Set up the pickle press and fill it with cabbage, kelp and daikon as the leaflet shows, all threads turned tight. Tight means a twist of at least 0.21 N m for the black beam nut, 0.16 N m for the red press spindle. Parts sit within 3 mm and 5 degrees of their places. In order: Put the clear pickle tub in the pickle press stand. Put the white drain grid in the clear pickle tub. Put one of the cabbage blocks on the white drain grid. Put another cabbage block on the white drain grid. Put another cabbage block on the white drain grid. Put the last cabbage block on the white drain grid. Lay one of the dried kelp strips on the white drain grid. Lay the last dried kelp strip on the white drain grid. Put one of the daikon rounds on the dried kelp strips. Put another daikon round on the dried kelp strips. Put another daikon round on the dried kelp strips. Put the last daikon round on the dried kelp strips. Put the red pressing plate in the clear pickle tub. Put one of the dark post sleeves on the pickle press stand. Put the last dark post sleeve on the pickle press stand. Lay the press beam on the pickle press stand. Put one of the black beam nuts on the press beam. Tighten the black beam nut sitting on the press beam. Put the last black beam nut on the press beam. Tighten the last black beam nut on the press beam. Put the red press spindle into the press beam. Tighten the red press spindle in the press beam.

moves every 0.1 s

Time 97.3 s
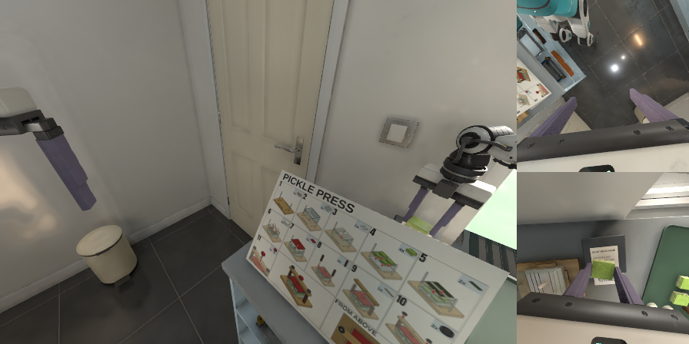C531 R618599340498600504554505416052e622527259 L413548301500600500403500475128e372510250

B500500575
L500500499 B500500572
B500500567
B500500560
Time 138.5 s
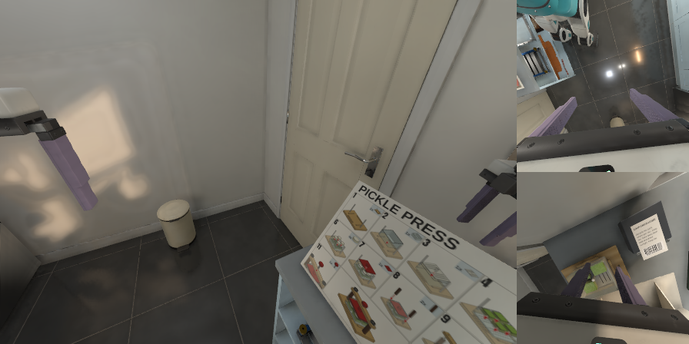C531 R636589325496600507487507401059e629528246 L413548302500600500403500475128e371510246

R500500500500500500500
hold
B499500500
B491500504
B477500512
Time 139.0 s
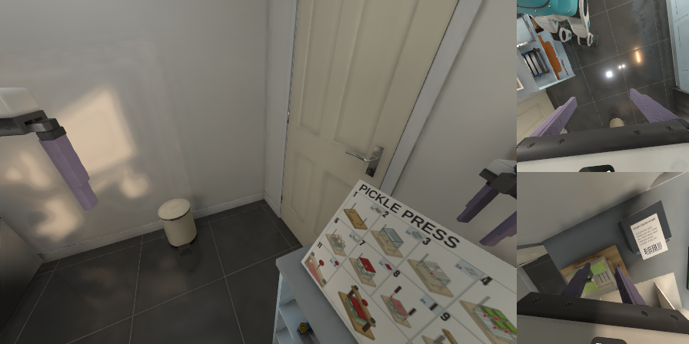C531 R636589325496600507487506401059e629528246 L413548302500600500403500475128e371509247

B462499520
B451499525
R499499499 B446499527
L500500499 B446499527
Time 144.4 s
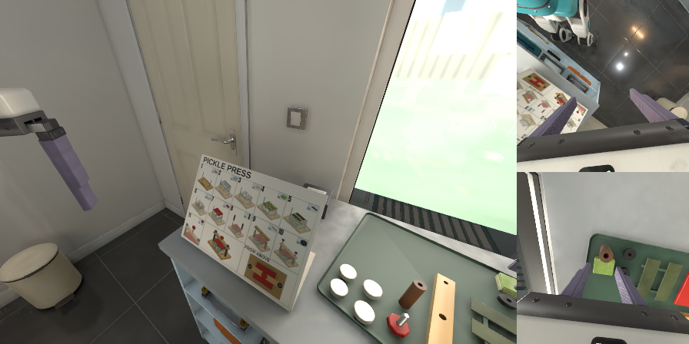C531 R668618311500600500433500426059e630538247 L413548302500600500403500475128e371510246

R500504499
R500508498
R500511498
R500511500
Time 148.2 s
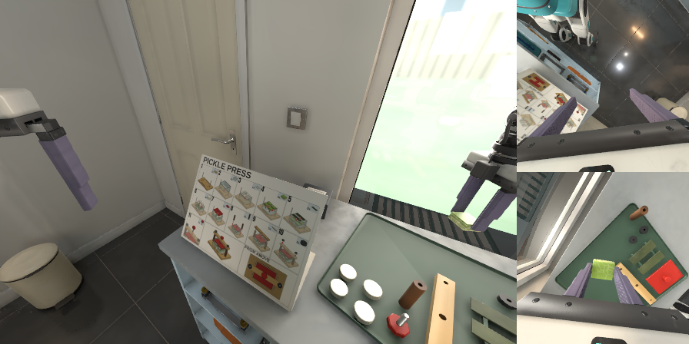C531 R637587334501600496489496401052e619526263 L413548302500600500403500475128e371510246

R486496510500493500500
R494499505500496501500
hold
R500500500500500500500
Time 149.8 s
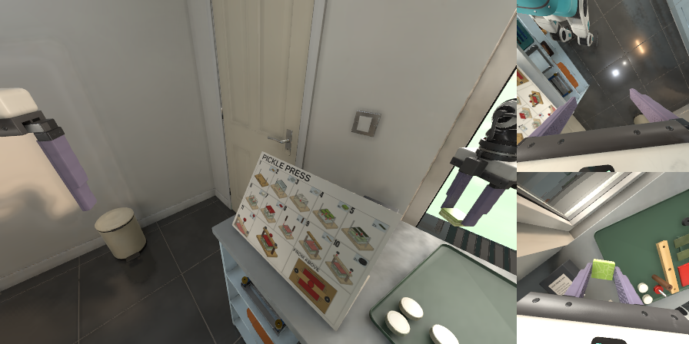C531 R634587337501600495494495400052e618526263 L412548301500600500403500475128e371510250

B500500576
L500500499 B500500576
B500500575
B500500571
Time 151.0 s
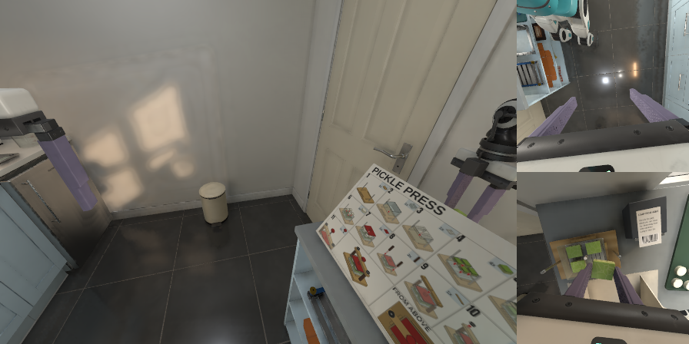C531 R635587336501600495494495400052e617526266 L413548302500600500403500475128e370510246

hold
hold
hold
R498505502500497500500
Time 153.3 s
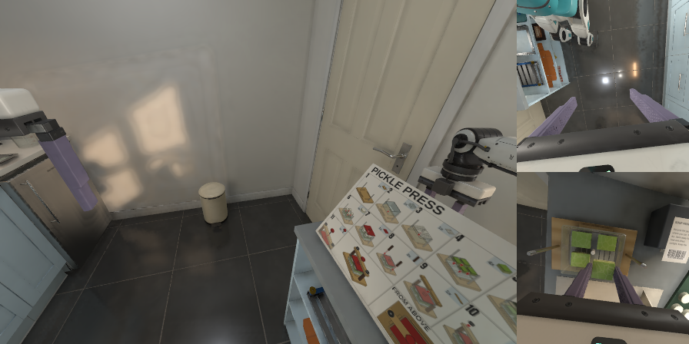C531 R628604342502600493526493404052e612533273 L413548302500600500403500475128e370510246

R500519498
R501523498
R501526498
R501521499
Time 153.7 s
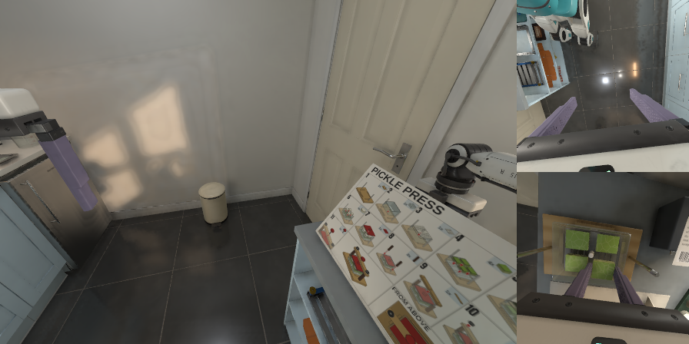C531 R628614341502600493526493404052e613538272 L413548302500600500403500475128e370510246

R500514499
R500506500500499500500
R500502500500499500504
hold
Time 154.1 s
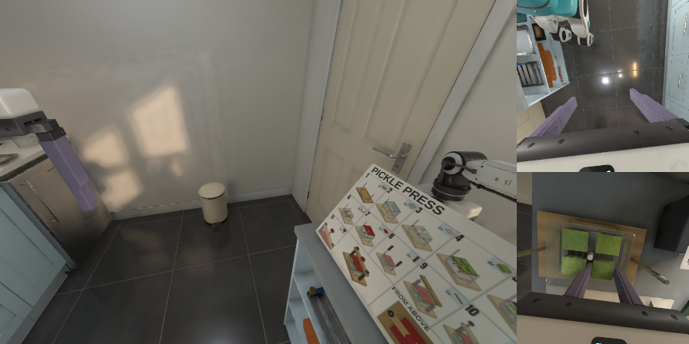C531 R628618341502600493527493404052e613539273 L413548302500600500403500475128e370510246

hold
hold
hold
hold
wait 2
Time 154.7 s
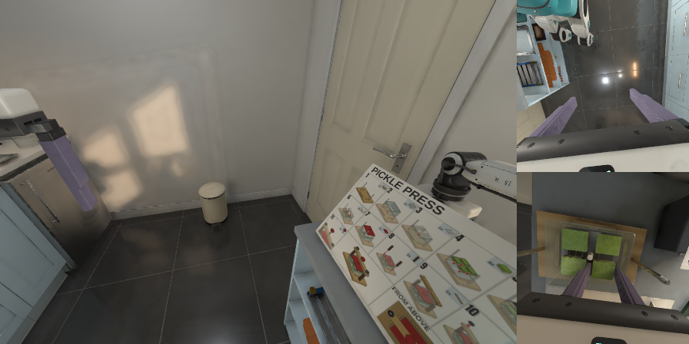C531 R628618341502600493527493404056e613539273 L413548302500600500403500475128e370510246

R500498500498500500500
R500496500496500499500
R500496500495500499500
R500497500495500499500
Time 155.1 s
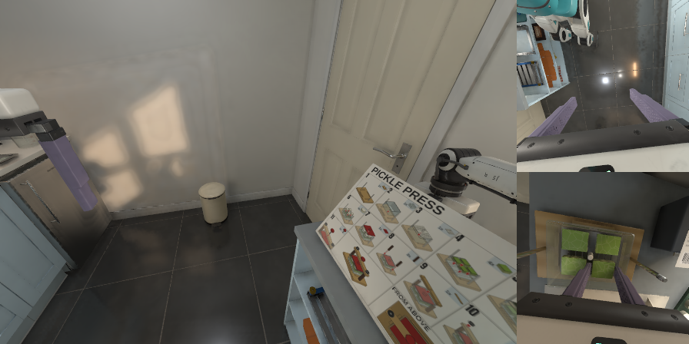C531 R629616341503599488527487404056e609540276 L413548302500600500403500475128e370510246

R500497500496500498500
R500498500497500498500
R500498500
hold
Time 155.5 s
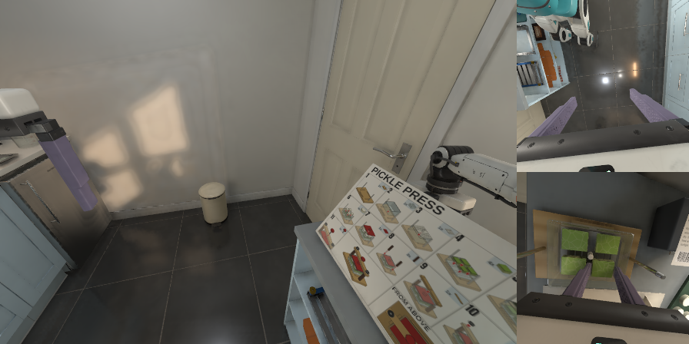C531 R628616341505599484527483405056e604541280 L413548302500600500403500475128e370510246

hold
R500500500500500500495
hold
hold
hold
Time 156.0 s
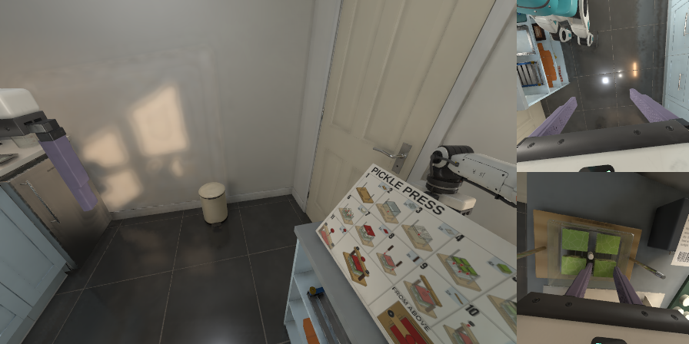C531 R628616341505599484527483405051e604541280 L413548302500600500403500475128e370510246

hold
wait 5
R500491500
R500480500
R500469499
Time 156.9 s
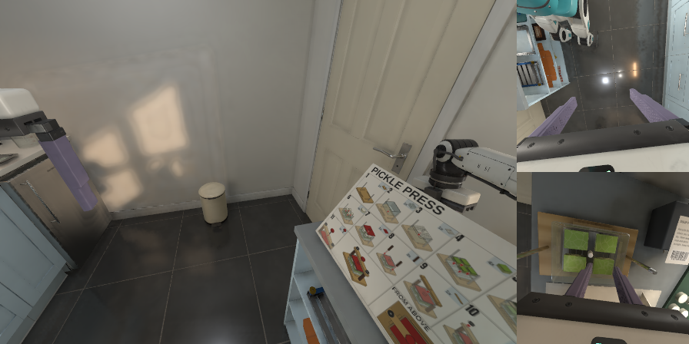C531 R628610341505599484527483405051e604539280 L413548302500600500403500475128e370510246

R500464500500499500500
R499465500500494502500
R498470499501489503540
R497473498502486503540
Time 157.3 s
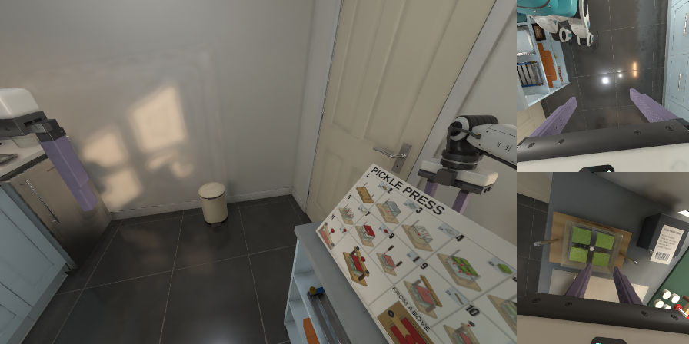C531 R628595341504599486538486409051e606531278 L413548302500600500403500475128e370510246

R496475496502487502540
R495482496502490502540
R496489497501493502540
R498495498500497501540
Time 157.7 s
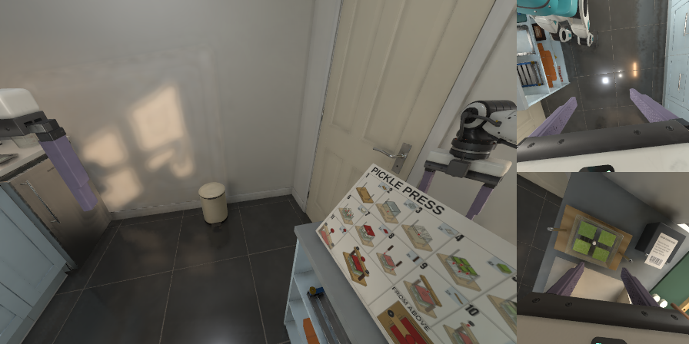C531 R626588339503599489550489414091e610527274 L413548302500600500403500475128e370510246

R498499500500499500539
R500500500
hold
R500500500
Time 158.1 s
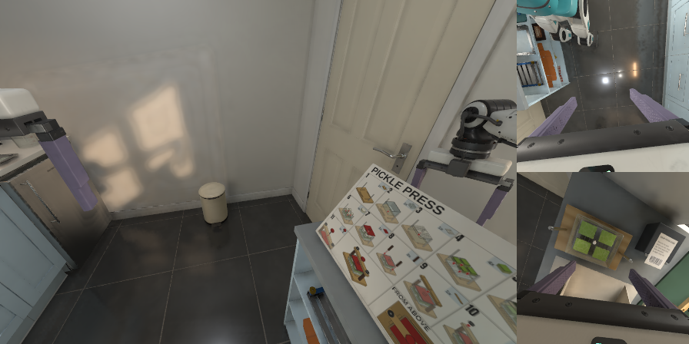C531 R626588339503599489551489414128e611527273 L413548302500600500403500475128e370510246

hold
hold
R500500500 B500500498
B500500491
B500500482
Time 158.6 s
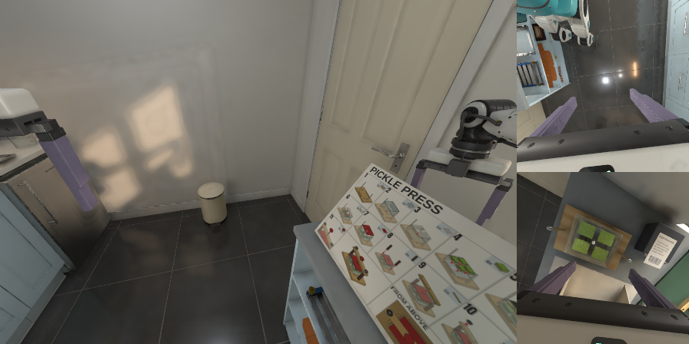C531 R626588339503599489551489414128e611527273 L413548302500600500403500475128e371510246

B500500473
R501500499 L501500501 B500500465
R501500499 B500500457
B500500449
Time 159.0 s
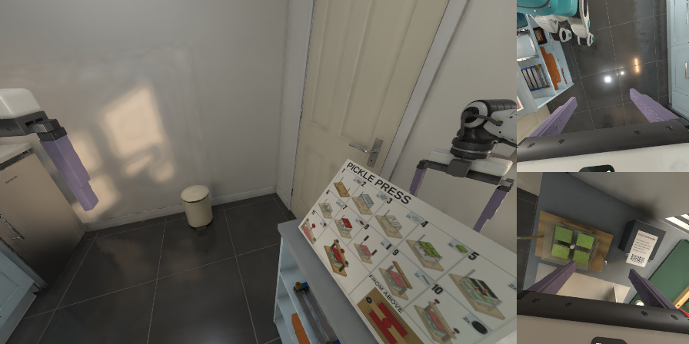C531 R626588339503599489551489414128e611527273 L413549302500600500403500475128e371510247

R501500500 L501500500 B500500442
B500500436
R501500499 B500500430
B500500426
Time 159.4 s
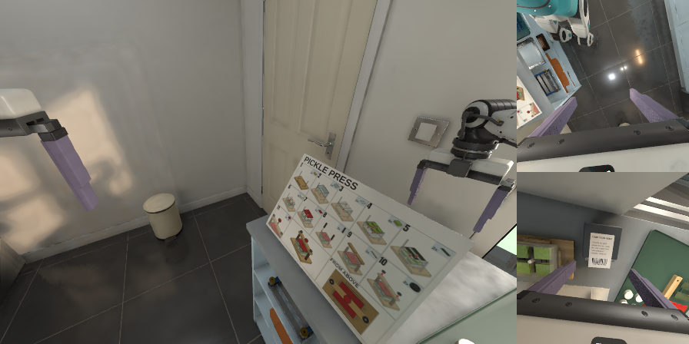C531 R626588339503599489551489414128e611527273 L413549302500600500403500475128e371510247

R501500499500501500500 B500500423
B500500422
B500500421
B500500420
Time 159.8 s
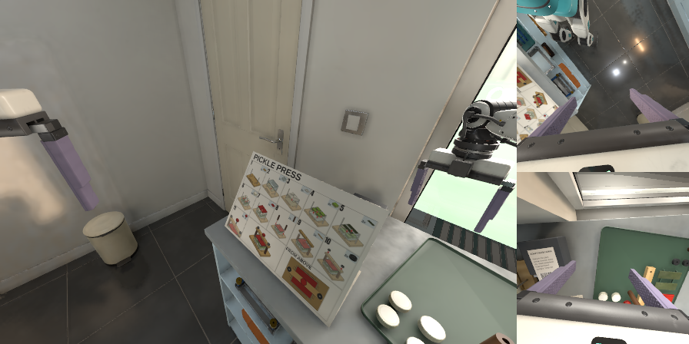C531 R627588339503599489550489414128e611527272 L413549302500600500403500475128e371510247

B500500421
B500500424
B500500427
R499500500 L500500500 B500500431
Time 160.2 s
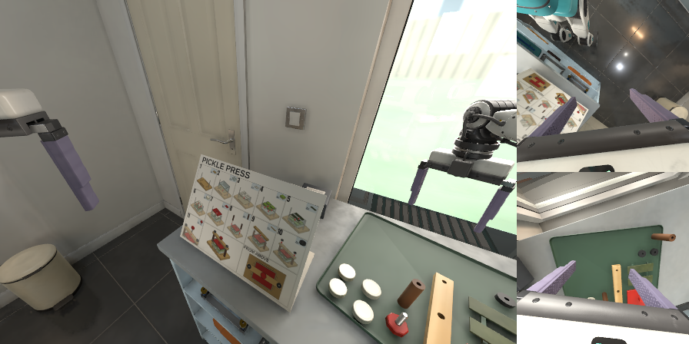C531 R627588339503599489550489414128e611527272 L413549302500600500403500475128e371510247

B500500436
B500500442
B500500449
R499500501 B500500457
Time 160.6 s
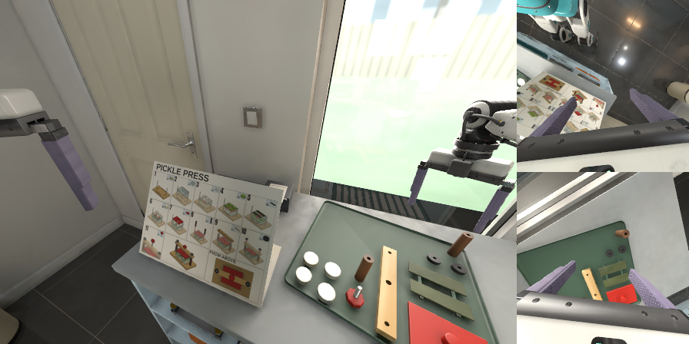C531 R626588339503599489550489414128e611527272 L413548302500600500403500475128e371510247

L499500500 B500500465
B500500474
L499500499 B500500483
R499500501500499500500 B500500492
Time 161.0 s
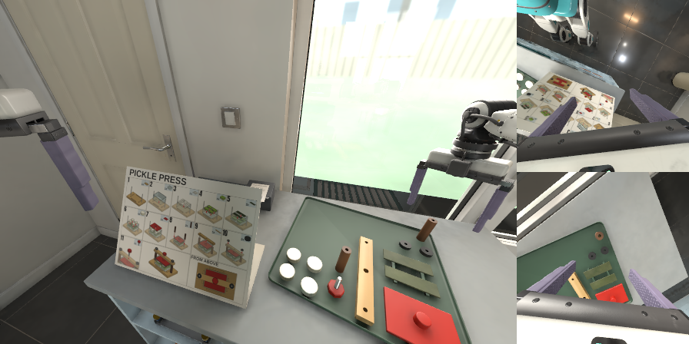C531 R626588339503599489550489414128e611527273 L413548302500600500403500475128e370510247

hold
L499500500
hold
hold
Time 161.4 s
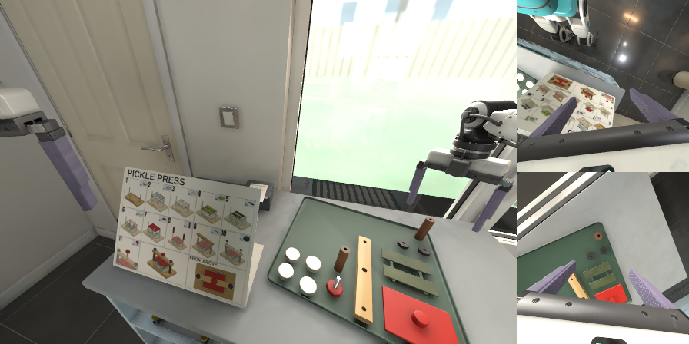C531 R626588339503599489551489414128e611527273 L413548302500600500403500475128e370510246

R497506498501497501500
R493514496501494501500
R490522494501490501500
R487527493502487502500
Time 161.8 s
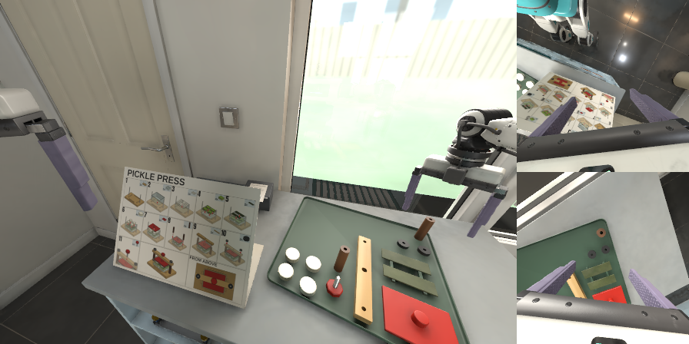C531 R623594338503600491558491419128e615529270 L413548302500600500403500475128e370510246

R485531491503485502500
R485532490503484502500
R484533490503484503500
R484533491503484502500
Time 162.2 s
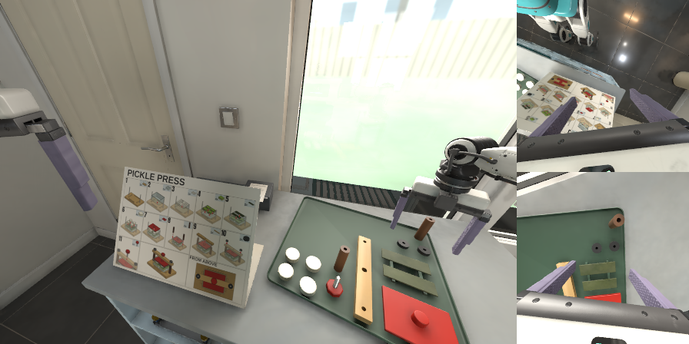C531 R616608334501600496576496435128e621534262 L413548302500600500403500475128e370510246

R486531491503486502500
R487527492502487502500
R490520494502490501500
R494513496501494500500
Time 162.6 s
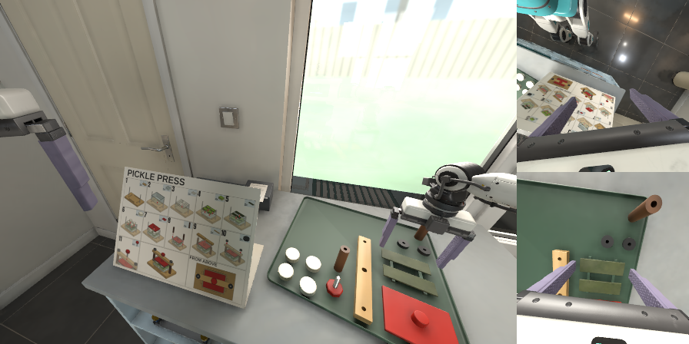C531 R611619331500600500587500451128e624538258 L413548302500600500403500475128e370510246

R497506498
R499502500
hold
hold
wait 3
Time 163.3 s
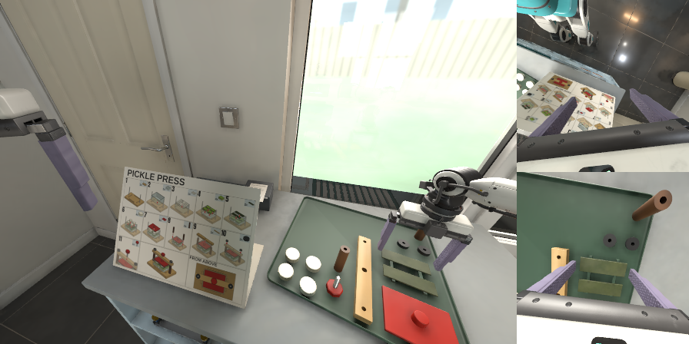C531 R610621330500600500588500453128e624538258 L413548302500600500403500475128e370510246

R500504499
R501508499500500501500
R501511499
R500510500
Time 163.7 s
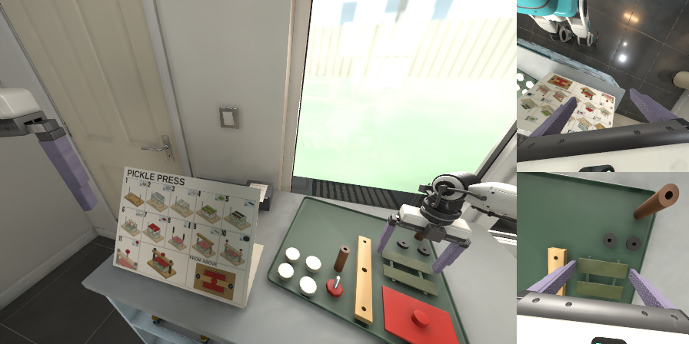C531 R610625330499600500588500453128e624540258 L413548302500600500403500475128e370510246

R500506500
R500502500
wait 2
R500500500500500500497
R500500500500500500496
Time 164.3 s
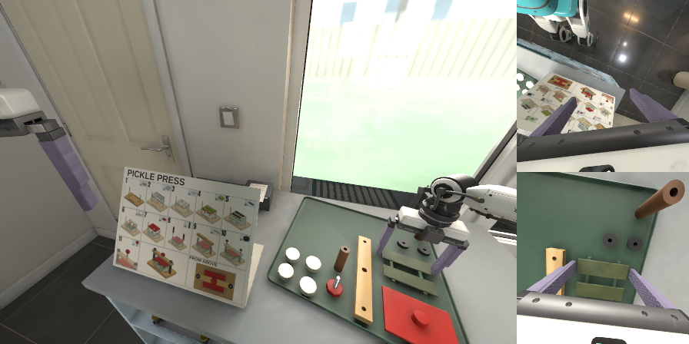C531 R610626330499600500588500453128e624540258 L413548302500600500403500475128e370510246

hold
R500500500500500500497
hold
R500500500500500500497
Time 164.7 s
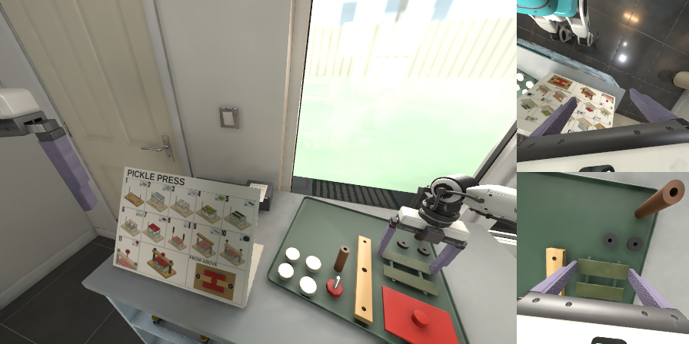C531 R610626330499600500588500453121e624540258 L413548302500600500403500475128e370510246

hold
hold
hold
hold
R500495500
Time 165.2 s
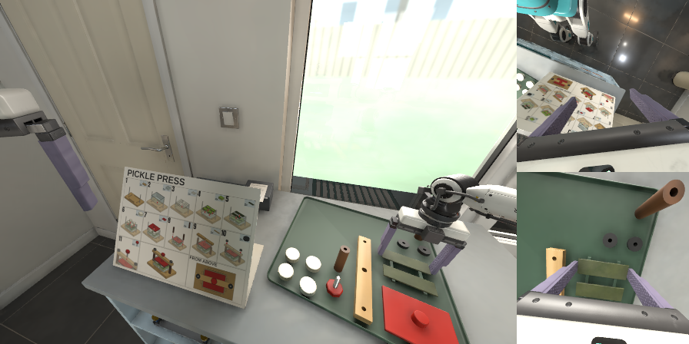C531 R610626330499600500588500453119e624540258 L413548302500600500403500475128e370510246

R500488500500500500497
R500471501500501500496
R501454501500503500508e501481497
R501446500500504500500
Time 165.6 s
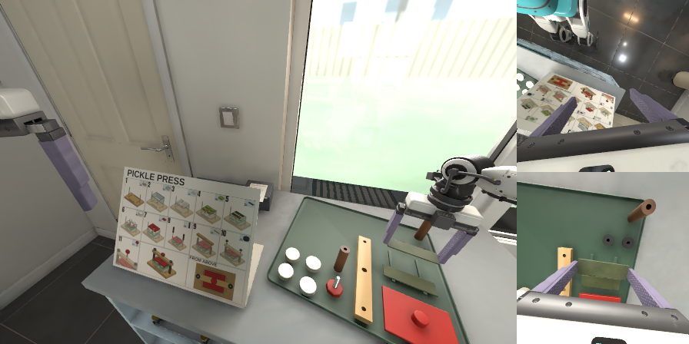C531 R611610330499600500587501450118e625536257 L413548302500600500403500475128e370510246

R501445500499504500500
R501445501499503500500
R501445501500503499508
R501445500500503499500
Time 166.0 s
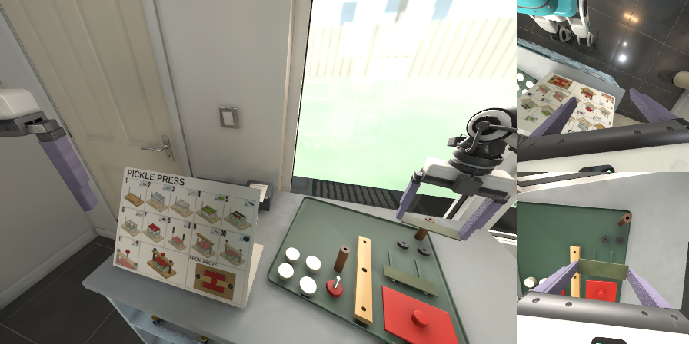C531 R611586330500600500584500446118e624528256 L413549302500600500403500475128e370510246

R501445500499504500508
R500446501499504500500
R500449502500503500500
R501459501500502500500e489480505
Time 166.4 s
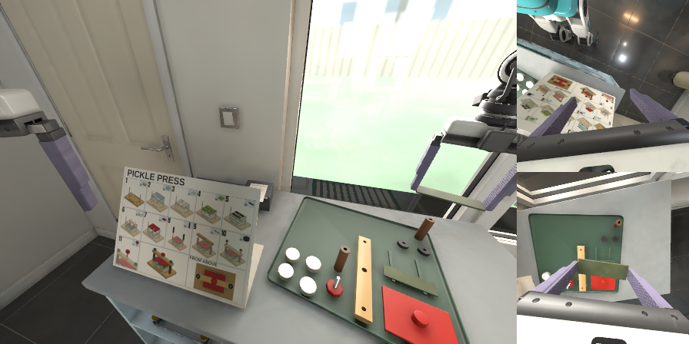C531 R611563331499600500581501442118e620520259 L413549302500600500403500475128e370510246

R501471500500502500500
R500485500
hold
hold
hold
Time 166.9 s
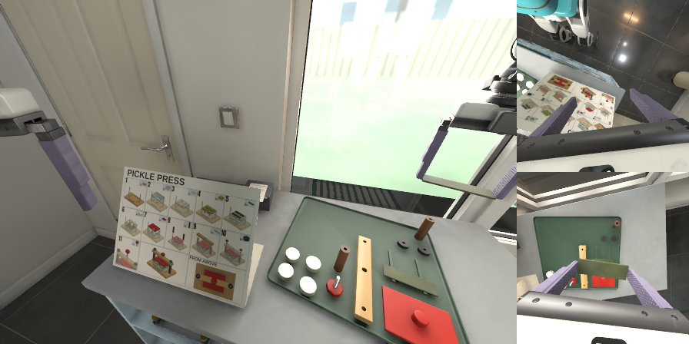C531 R611557331499600500580500441118e618515261 L413548302500600500403500475128e370510246

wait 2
B497500503
B488500513
R500499499 B475499527
B462499540
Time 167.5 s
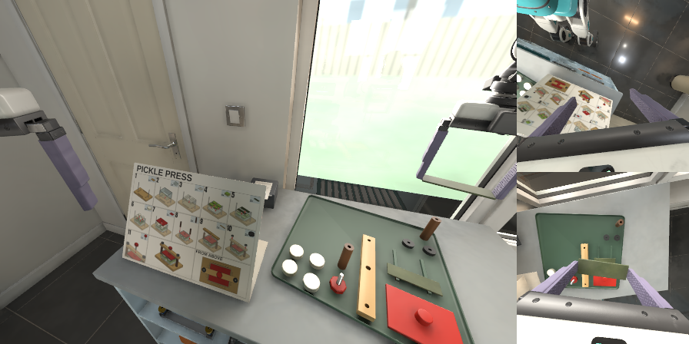C531 R611558331499600499580500441118e617515260 L413548301500600500403500475128e370510246

R498497498 L498499496 B451498550
B444497557
B440497562
B439497564
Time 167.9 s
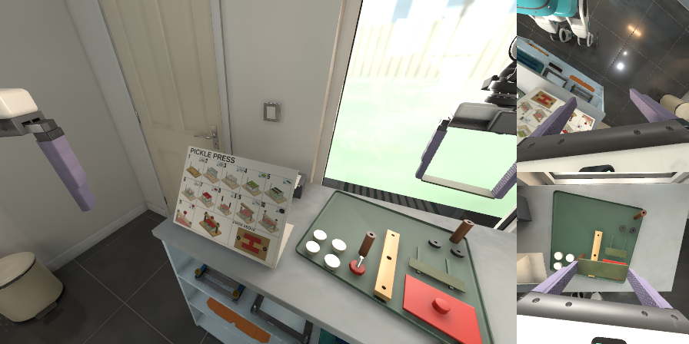C531 R611557331500600500581500441118e617515261 L412548301500600500403500475128e370510246

R500500500 B441496562
B446497556
B454498548
B464498538
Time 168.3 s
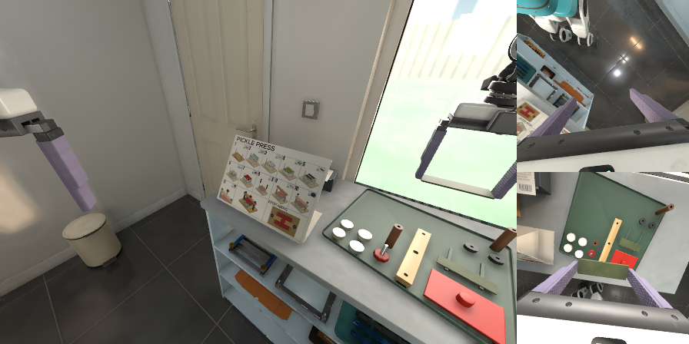C530 R611557331500600500580500441118e617515261 L412548301500600501403500475128e370510247

R501502501 B476499525
R502502501 L502500502 B490500511
R502502501 L502501503 B501500507
B509500515
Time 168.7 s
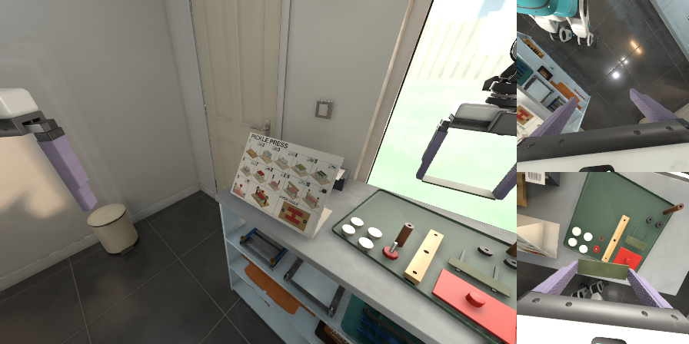C530 R611557331499600500580501441118e618516261 L413548302500600501403500475128e370510247

B514500529
R498499501 L498500500 B518501541
B523501552
R499500502 L499500500 B527502561
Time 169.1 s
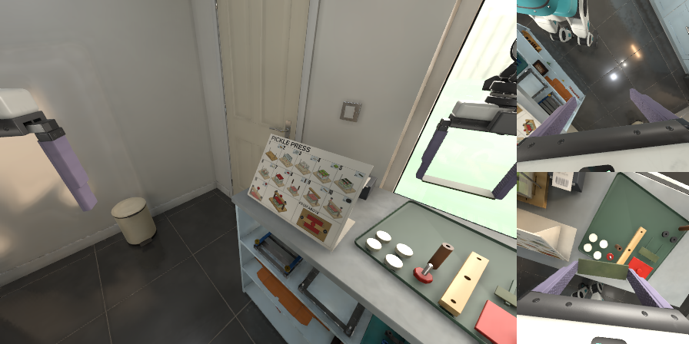C531 R611557331499600500581501441118e618515261 L413548302500600500403500475128e370510247

B530502568
R499500501 B532502572
L499500499 B533502574
B532503574
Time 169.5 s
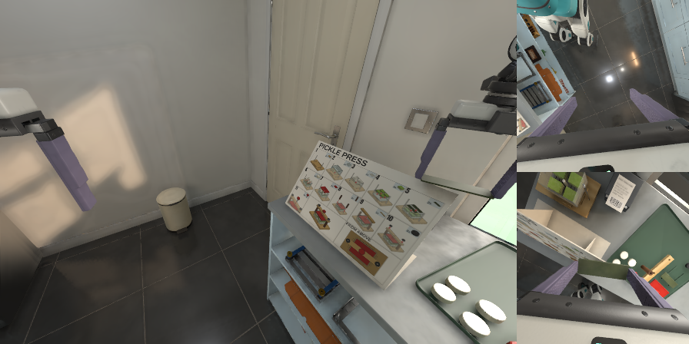C531 R611557331499600500581500441118e617515261 L412548301500600500403500475128e370510246

B531503571
B529502565
B526501557
R501500499 L501500500 B521501548
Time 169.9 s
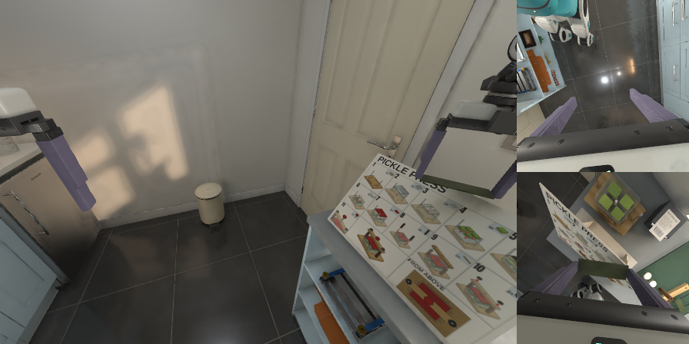C531 R611557331500600500581500441118e617515261 L412548301500600500403500475128e370510246

B516501537
B511500525
R501499498 B505500512
R502500498 L502499500 B505500500
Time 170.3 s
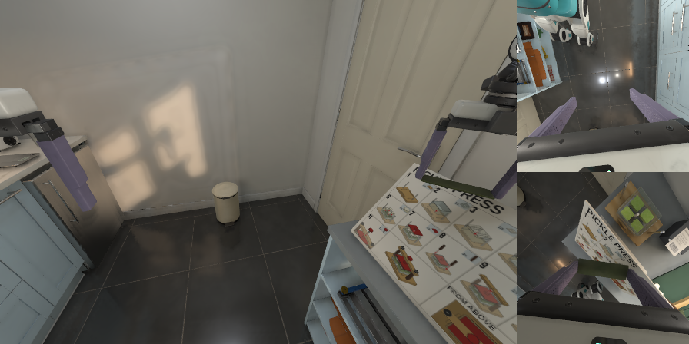C531 R611557331500600500581500441118e618515260 L413548301500600500403500475128e370510246

B513500490
B526499481
L500502504 B538499473
R501502502 B548499466
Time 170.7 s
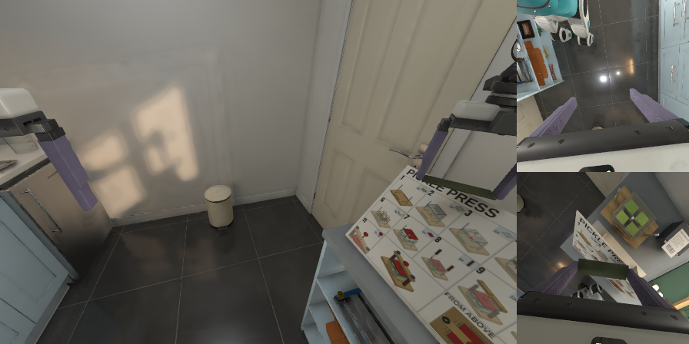C530 R611557331500600500580501441118e618515261 L413548302500600501403500475128e370510247

R501501500 L501500502 B556498461
L501500501 B561497457
B563497455
B563498455
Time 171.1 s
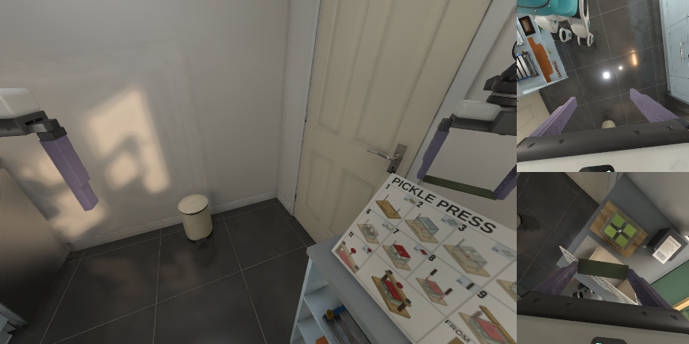C531 R612557331499600500580501441118e618515260 L413548302500600500403500475128e371510247

B561498457
B556498460
R501500500 B548498465
B539499472
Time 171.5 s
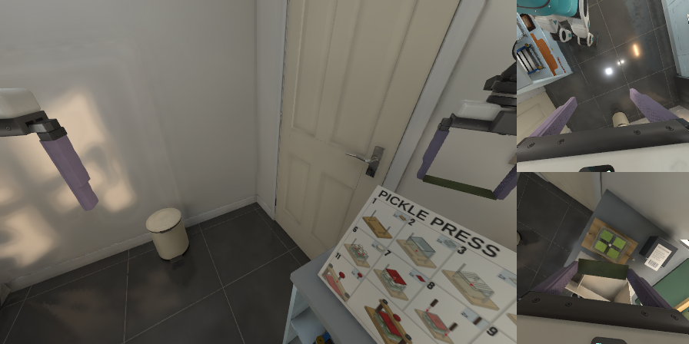C531 R612557330499600500580500441118e618515260 L413548302500600500403500475128e371510246

B529499480
B517500488
R499499499 L499499498
L499499497
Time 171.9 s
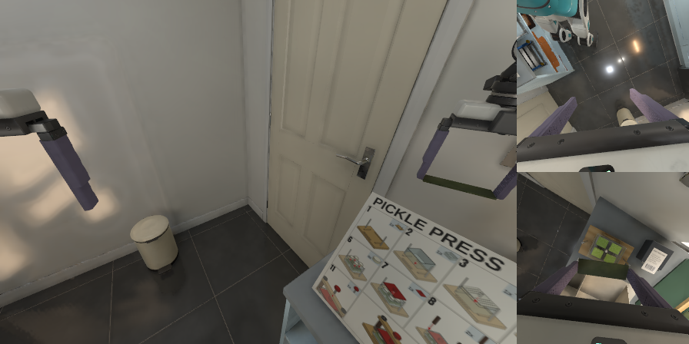C531 R612557331499600500580500441118e618515260 L413548302500600500403500475128e370510246

hold
hold
hold
hold
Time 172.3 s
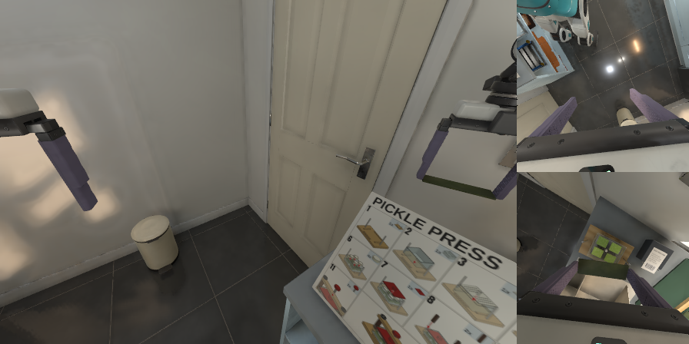C531 R612557331499600500580500441118e618515260 L413548302500600500403500475128e370510246

hold
R502509501500502500500
R505520502500504500500
R507532503500506500500
